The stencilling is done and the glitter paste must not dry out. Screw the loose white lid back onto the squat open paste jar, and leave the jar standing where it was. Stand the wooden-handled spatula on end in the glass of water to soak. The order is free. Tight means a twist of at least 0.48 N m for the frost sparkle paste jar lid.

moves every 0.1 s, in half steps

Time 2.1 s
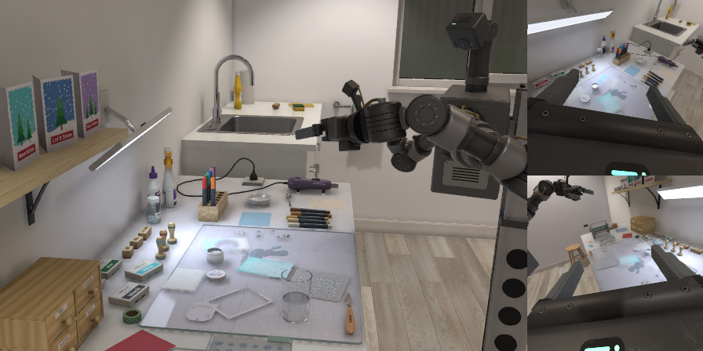C515 R568581707452507412412494547110e641620785 L531556563450529581586510550110e628562503

L500500500500500500466
L492512504500496497500
L480530510498492493500
L463554520495484489500
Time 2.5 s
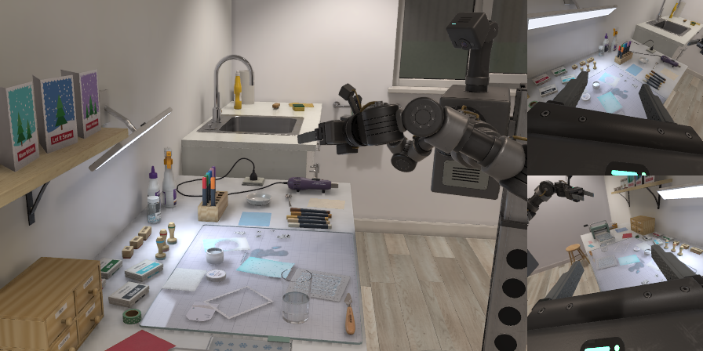C515 R568581707452507412412494547110e641620785 L529560564448531579585508552076e628562503

L448574527493478485500
L439588532491472481500
L436596533491470479500
L434598533491470479500
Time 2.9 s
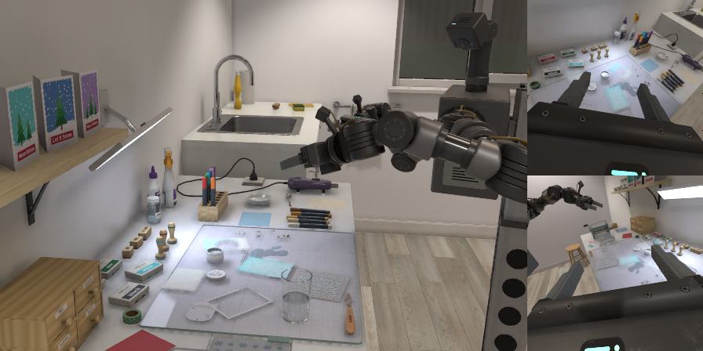C515 R568581707452507412412494547110e641620785 L519574570440541569576502565076e620560503

L434598533490470480500e421498507
L436600533490470480500e413504511
L436598533490470480500
L436598533491468479500
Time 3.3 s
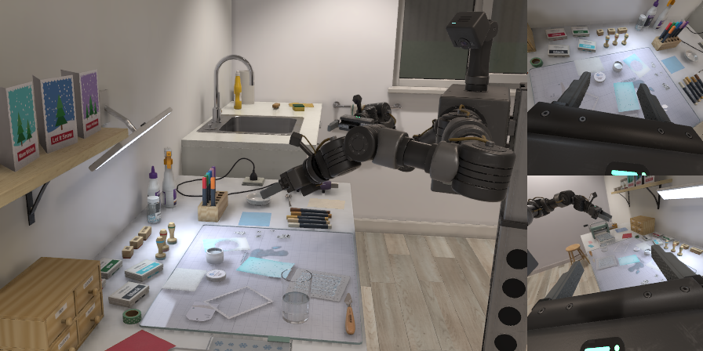C515 R568581707452507412412494547110e641620785 L505596577434555552560497580076e604560505

L436600533491468479500
L436600533489468477500
L436600533488470479500
L436598533490470480500
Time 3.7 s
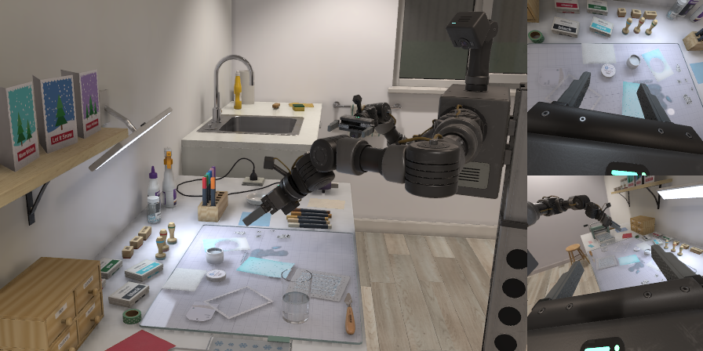C515 R568581707452507412412494547110e641620785 L492615583434567534542495591076e582561512

L436598533490468480500
L439598532491468479500
L438598534491470479500
L442594532490470480500
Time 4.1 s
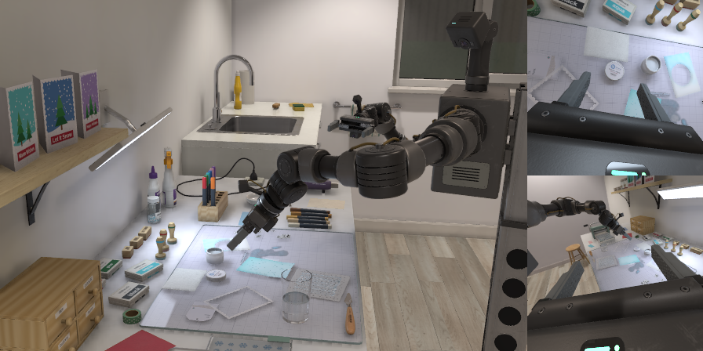C515 R568581707452507412412494547110e641620785 L480635590439578517522496597076e561567526

L446588530491472481500
L454574526492476484500
L463562520493480485500
L477538515496486492500
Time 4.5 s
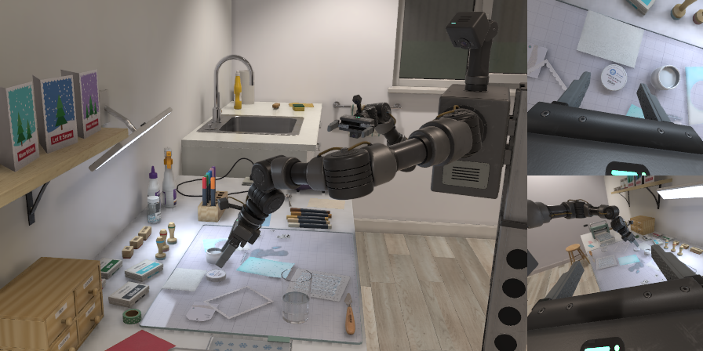C515 R568581707452507412412494547110e641620785 L471649594447584504506499600076e546573543

L490516507498494496500
hold
hold
L500500500
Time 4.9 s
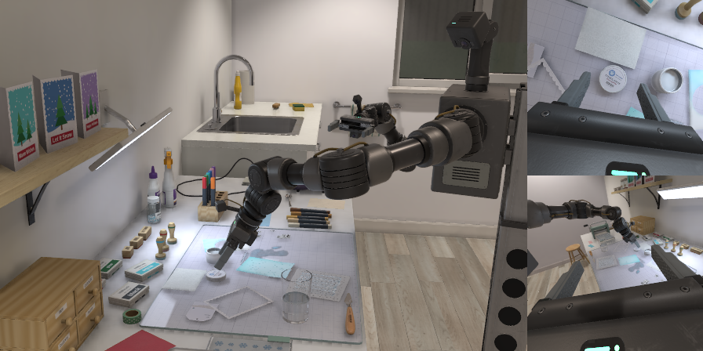C515 R568581707452507412412494547110e641620785 L471650595447585503505500600076e544574546

L499504502
L496514499
L491526499
L488538499
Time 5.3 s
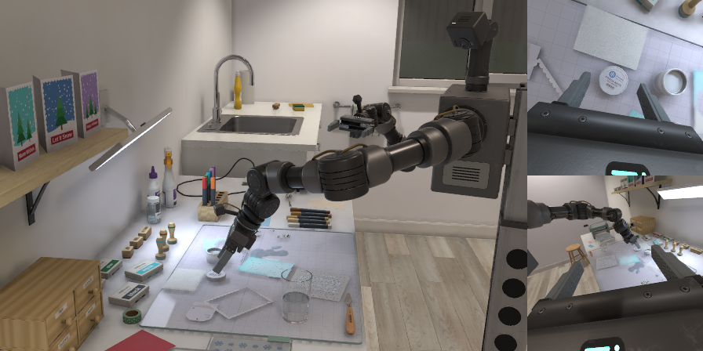C515 R568581707452507412412494547110e641620785 L470653595447585503505500600076e544575547

L487542501
L487536501e493510512
L491526499
L494512501
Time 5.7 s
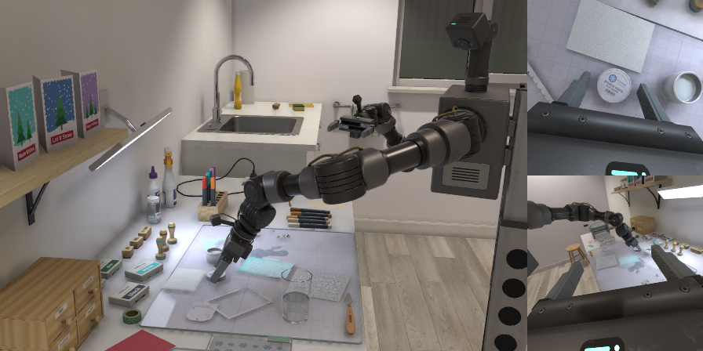C515 R568581707452507412412494547110e641620785 L467660595447585503505500600076e543578550

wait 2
L501500498500500500460
L501500498500500500460
L500500500500500500460
hold
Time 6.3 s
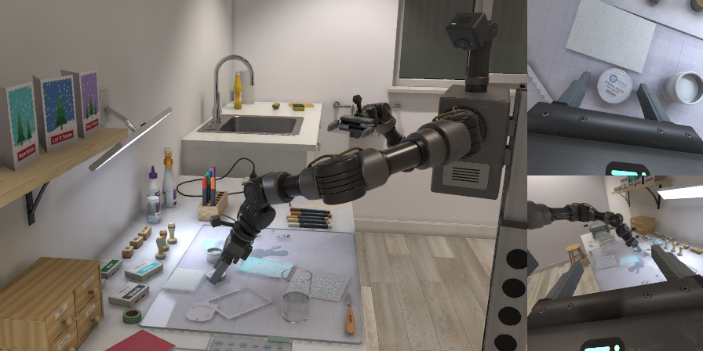C515 R568581707452507412412494547110e641620785 L467660595447585503505500600076e543578550

hold
L500500500500500500460
L502500501500500500460
L502500501500500500490
L500500500500500500490
